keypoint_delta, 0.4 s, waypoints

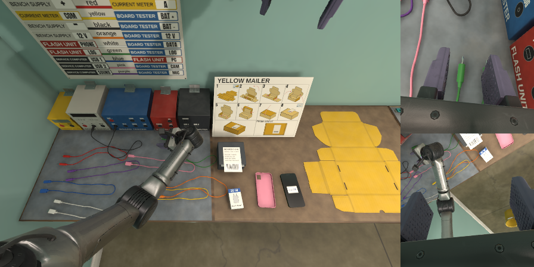R 172 180 355, 0 100 0, 90 0 -43, 94. L -177 760 376, -84 53 16, 18 0 98, 41. Base. Camera 823, 0 88 48, 100 0 0

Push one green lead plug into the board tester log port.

R500500500 L499506501497502480504502517 B500500500
